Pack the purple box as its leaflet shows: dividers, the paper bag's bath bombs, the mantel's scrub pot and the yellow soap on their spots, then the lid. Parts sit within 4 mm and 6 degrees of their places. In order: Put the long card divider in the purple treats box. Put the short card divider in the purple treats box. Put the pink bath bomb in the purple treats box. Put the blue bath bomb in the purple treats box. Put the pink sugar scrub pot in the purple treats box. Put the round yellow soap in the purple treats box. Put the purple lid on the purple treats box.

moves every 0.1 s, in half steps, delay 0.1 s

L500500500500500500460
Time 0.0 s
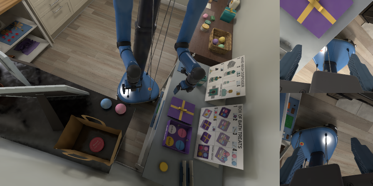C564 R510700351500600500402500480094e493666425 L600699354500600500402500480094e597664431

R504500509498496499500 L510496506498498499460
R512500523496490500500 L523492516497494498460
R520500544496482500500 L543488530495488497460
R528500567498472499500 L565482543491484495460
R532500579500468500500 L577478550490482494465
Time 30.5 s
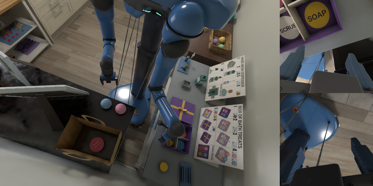C564 R469721375500600500400500493094e464683452 L569724279501600498420499440084e550687355

L456490488497534501500
L457490486497536501500
L457490486500536500500
L457490486500536500500
L454492487498536499500
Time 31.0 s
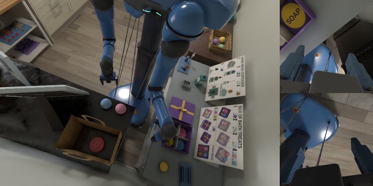C564 R469721375500600500400500493094e464683452 L557721276501600496404500471084e550687354

L454490487498536499500
L456490488498536499500
L462492489500530500500
L470494492499522502500
L482494494499514502500
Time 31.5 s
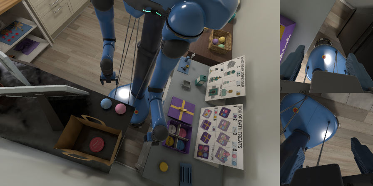C564 R469721375500600500400500493094e464683452 L545719272500600495400500502084e549687351

L494498499500506500500
L498500499500502500500
L500500500
hold
R500496500 L500496500
R500484500e500484500 L500484500e500484500
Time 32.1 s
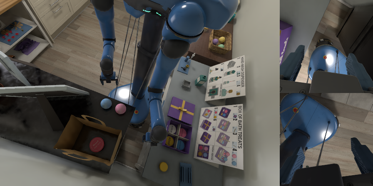C564 R469721375500600500400500493094e464683452 L544718272500600494400500507084e549687350

R500468500e500466500 L500468500e501468503
R500456500e500458500 L500456500e500458500
R500450500e499460497 L501450503e499458497
R500450500e499460497 L500450500e499460497
R500456500e500460500 L500456500e501460498
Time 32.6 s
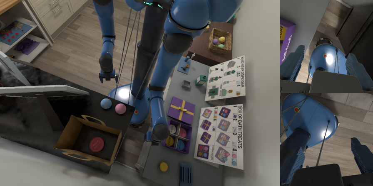C564 R469711375500600500400500493094e464675452 L544709272500600494400500507084e549678350

R500460500e500460500 L500460500e500460500
R500462500e500460500 L500462500e500460500
R500462500e500460500 L500460500e500460500
R500464500e499460502 L500462500e501460503
R500474500e500458504 L500474500e501460505
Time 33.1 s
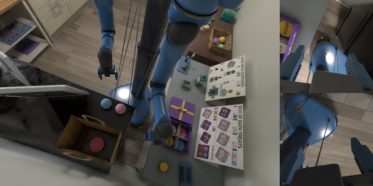C564 R469700375500600500400500493094e464664451 L544697272500600494400500507084e549667350

hold
hold
hold
R500496500 L500496500
hold
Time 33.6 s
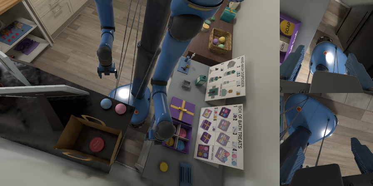C564 R469697375500600500400500493094e464658452 L544694272500600494400500507084e549662350

B500500501
B498498509
B495494525
B493490541
B491487553
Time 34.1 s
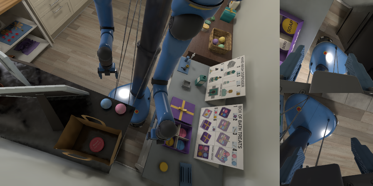C564 R470696374500600500401500489094e462658451 L548694274500600495400500503084e551662353

B489486561
B488485563
B489486560
B491488552
B493491539
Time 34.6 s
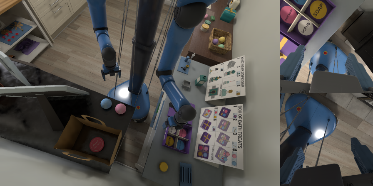C564 R475696374500600500405500468094e450658446 L574694293501600494402500481084e559662370

B496495523
hold
R501500498
hold
hold
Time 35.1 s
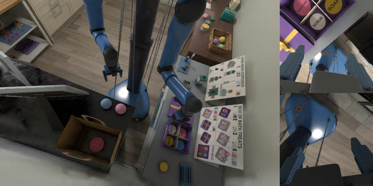C564 R477696373500600500408500460094e447658444 L582694301502600494404500473084e561662377

hold
hold
L485494498498508499500
L467490492497516501500
L447486488496524500500
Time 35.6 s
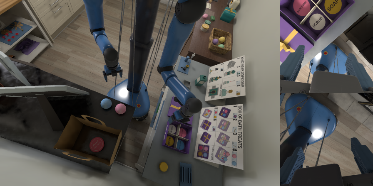C564 R477696373500600500408500460094e447658444 L582694301502600494403500474084e561662377

L432482486496532500500
L426478487495536501500
L425478489493536500500
L426478492492534502500
L425478493492534502500
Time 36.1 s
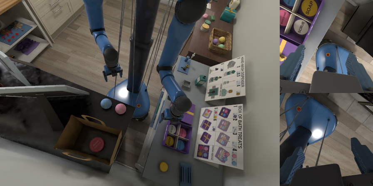C564 R477696373500600500408500460094e447658444 L565689297500599490400500502084e559662377

L424478495492536502500
L424480499492536502500
L424478504493534505500
L423478508493534505500
L426478512493536505500
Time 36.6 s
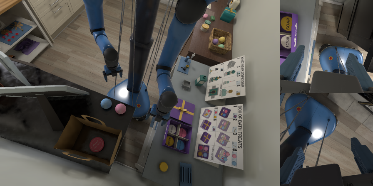C564 R477696373500600500408500460094e447658444 L542682296493598482407500538084e558662376

L424478516493536505500
L423478520493534505500
L424478523493536505500
L427480527494536506500
L428478532494534506500
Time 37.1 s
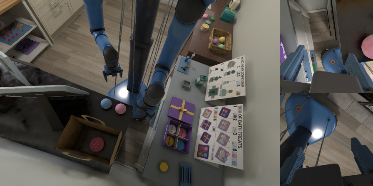C564 R477696373500600500408500460094e447658444 L520676301483596479426501567084e556662376

L429478535494534506500
L429478537493536508500
L429480537494536506500
L435486536497532505500
L454510527504522500500
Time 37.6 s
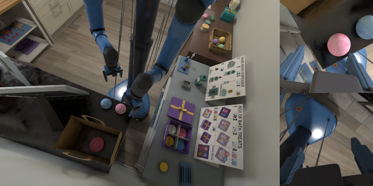C564 R477696373500600500408500460094e447658444 L500671311472594481452503588084e554662375

L475532518509514496500
L489538510507508495500
L498532503
L502518501
hold
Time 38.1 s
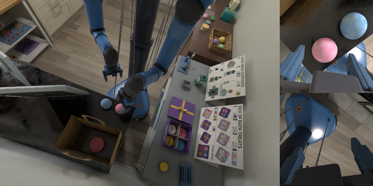C564 R477696373500600500408500460094e447658444 L493677315472595489464500593084e553662375

hold
hold
L500508500
L500518500
L500530500
